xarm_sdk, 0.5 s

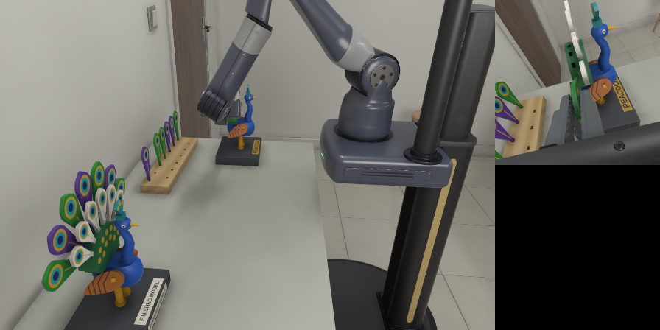R 465 -87 973, 0 -91 -41, -100 0 0, 10. Base. Camera 297 1065 1392, 8 -88 -46, -100 -9 0
arm.set_servo_cartesian([465.4, -86.5, 973.2, 179.6, -65.9, -89.7])
arm.set_gripper_position(80)
base.move(0.0, 0.0, 0.0)

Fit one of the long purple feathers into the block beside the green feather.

arm.set_servo_cartesian([465.8, -65.8, 982.4, 179.5, -65.9, -89.6])
base.move(0.0, -0.1, 0.0)
